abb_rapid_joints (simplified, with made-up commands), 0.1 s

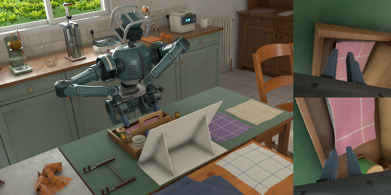R joints 65 80 -76 136 -121 69 -31, 389 -284 54, 42 6 -90, 91 0 42, 18. L joints 114 -4 -120 109 -103 60 28, 391 -67 55, 42 -5 -91, 91 1 42, 18. Torso joints 302. Base. Camera 1785 -967 901, -78 47 -41, 54 83 -9
T_ROB_R: MoveAbsJ [64.6,80.5,-76.3,136.0,-120.7,68.6,-30.7], v10, fine, tool0;
T_ROB_R: g_MoveTo 17.9;
T_ROB_L: MoveAbsJ [114.3,-4.3,-119.7,109.1,-102.5,59.7,27.5], v10, fine, tool0;
T_ROB_L: g_MoveTo 17.9;
Set_torso [302.1];
Set_base [0.0,0.0,0.0];

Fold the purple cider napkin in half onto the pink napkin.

T_ROB_R: MoveAbsJ [66.8,80.4,-74.5,136.0,-115.6,72.1,-32.2], v100, fine, tool0;
T_ROB_R: g_MoveTo 20.9;
T_ROB_L: MoveAbsJ [115.2,-2.8,-117.9,109.6,-99.4,60.1,25.1], v80, fine, tool0;
T_ROB_L: g_MoveTo 20.9;
Set_base [0.1,0.0,0.0];
